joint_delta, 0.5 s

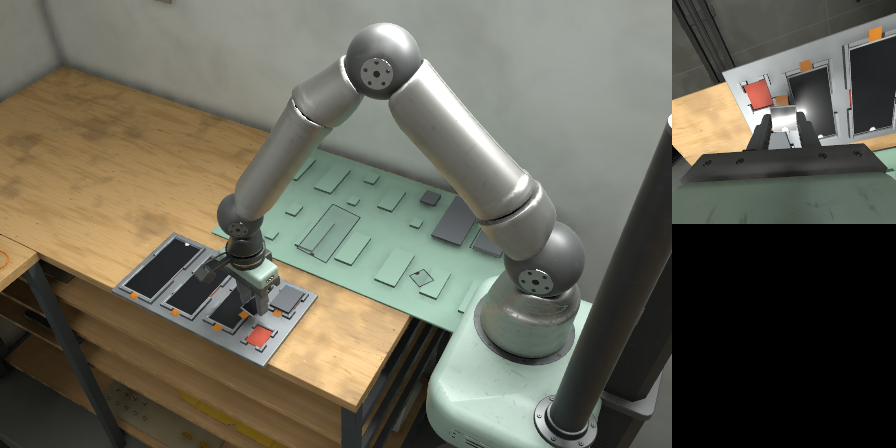R joints -4 39 15 110 -16 33 -49, 507 130 57, 0 0 -100, 98 -21 0, 35. Torso joints 590. Base. Camera -19 728 990, 36 -63 -69, -87 -49 -1

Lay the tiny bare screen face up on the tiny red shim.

R467501520533464476468495 B500500500
